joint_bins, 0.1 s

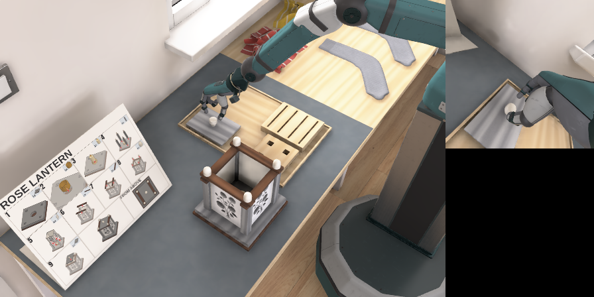R joints 71 77 68 -2 16, 312 -651 74, 17 2 -98, 11 -99 0, 23, tips 15 20 124, 15 74 126, 7 44 74. Torso joints 780. Base. Camera 1123 52 1197, -49 -40 -77, -63 78 -1

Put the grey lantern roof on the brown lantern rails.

128 132 124 127 128 58 128 130 128 128 127 129 128 128 128 128 128 128 128
